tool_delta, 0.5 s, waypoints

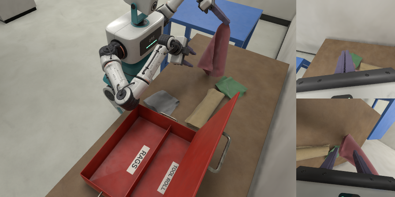R 239 687 861, 60 69 41, 24 -64 73, 56. L 388 507 928, 76 62 -19, -24 -1 -97, 2. Base. Camera 904, 0 76 65, 100 -1 0

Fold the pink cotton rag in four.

R497482491492512538500 L500498492485500512498 B500500500
